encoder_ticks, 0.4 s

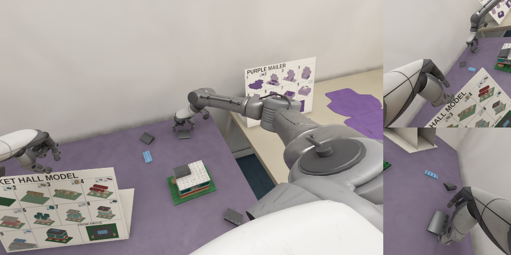R joints 38 49 -49 71 92 -48 -51, 667 -342 50, 0 0 -100, 50 87 0, 51, tips 11 5 134, 16 97 136, 6 47 80, -11 43 71. L joints 75 70 -75 117 -107 47 -150, 539 141 343, 0 -1 -100, -76 65 -1, 10, tips 15 -32 135, 16 -69 135, 7 -47 80, -11 -43 72. Torso joints 822. Base. Camera 122 -43 778, 55 -36 -75, -54 -84 0
2476,2604,1495,2861,3099,1501,1465,51,11,5,134,16,97,136,6,47,80,-11,43,71,2904,2847,1195,3382,835,2588,344,10,15,-32,135,16,-69,135,7,-47,80,-11,-43,72,822,0,0,2048

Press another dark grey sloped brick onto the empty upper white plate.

2473,2579,1497,2820,3104,1505,1432,50,12,5,134,16,97,136,7,47,81,-11,43,72,2904,2847,1194,3382,835,2588,344,10,16,-32,135,16,-69,136,7,-47,79,-11,-43,72,822,0,0,2048
